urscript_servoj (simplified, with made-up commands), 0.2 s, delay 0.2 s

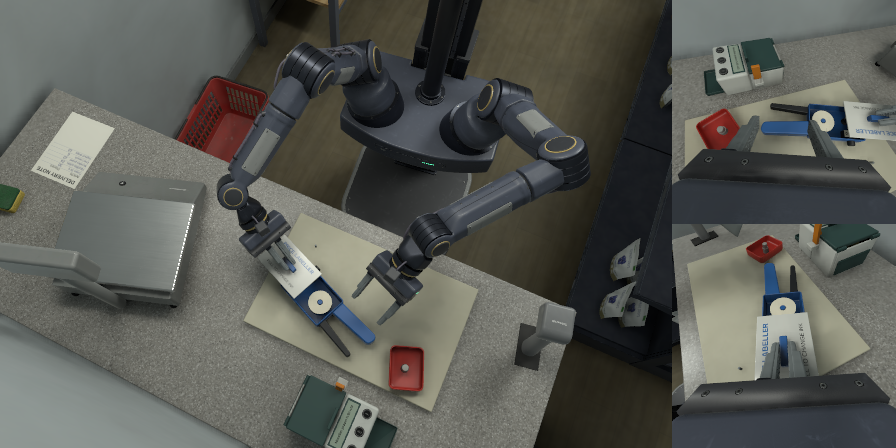R joints -14 45 -41 74 60 66 75, 631 -183 89, 34 64 -69, 88 -47 0, 11. L joints 12 48 50 76 112 -42 22, 680 42 158, 64 -34 -69, -47 -89 0, 70. Torso joints 499. Base. Camera 927 88 1306, -33 -15 -93, -34 94 -3
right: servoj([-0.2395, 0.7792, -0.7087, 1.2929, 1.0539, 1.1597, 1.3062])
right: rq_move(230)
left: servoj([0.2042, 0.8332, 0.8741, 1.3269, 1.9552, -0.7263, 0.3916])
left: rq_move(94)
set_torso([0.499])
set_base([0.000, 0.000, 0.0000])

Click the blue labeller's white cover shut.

right: servoj([-0.2796, 0.8223, -0.6954, 1.2521, 1.0608, 1.1151, 1.3665])
right: rq_move(254)
set_base([0.000, 0.000, -0.0005])
